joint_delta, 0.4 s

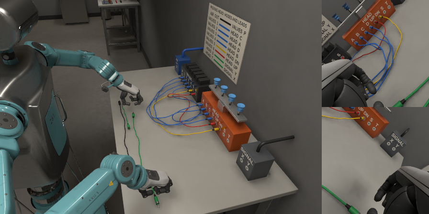R joints 54 80 -58 126 50 -57 50, 456 -336 62, 0 1 -100, 100 7 0, 8, tips 18 31 106, 18 63 108, 6 43 74. L joints 59 48 -63 131 35 -86 62, 454 160 63, 0 -1 -100, -99 16 0, 8, tips 18 -31 106, 18 -64 108, 7 -43 74. Torso joints 284. Base. Camera 367 -732 716, 20 78 -60, 97 -25 0

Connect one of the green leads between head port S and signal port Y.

R479469487495448497529500t500501500i500500500m500500499 L476479479485455509512501t500499500i500500500m500500500 B500500500
